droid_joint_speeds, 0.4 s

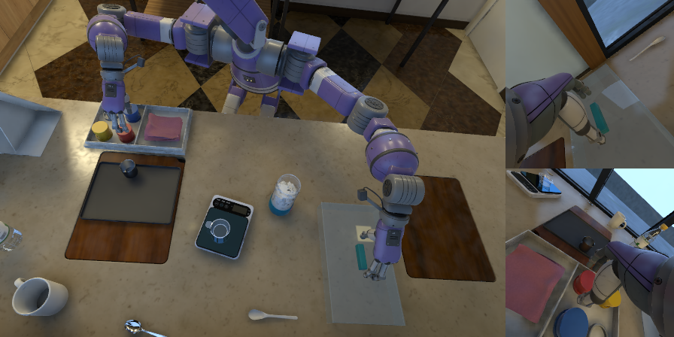R joints 129 86 -73 125 87 -73 25, 468 -303 932, -1 0 -100, 96 26 -1, 62, tips 15 8 124, 24 85 125, 6 85 125, -10 40 66. L joints 139 56 -87 46 82 -68 5, 662 526 950, 0 0 -100, -97 -26 0, 88, tips 15 5 124, 24 -98 126, 7 -98 125, -10 -40 66. Torso joints 263. Base. Camera 944 215 1697, -50 -7 -86, -29 95 9

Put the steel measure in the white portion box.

[0.09, -0.75, -0.24, -0.63, -0.25, 0.06, 0.12, 0.36, 0.000, 0.000, 0.000, 0.000, 0.000, 0.000, 0.000, 0.000, 0.000, 0.000, 0.000, 0.000, 0.00, 0.00, 0.00, 0.00, 0.00, 0.00, 0.00, 0.09, 0.000, 0.000, 0.000, 0.000, 0.000, 0.000, 0.000, 0.000, 0.000, 0.000, 0.000, 0.000, 0.002, 0.000, 0.000, 0.000]
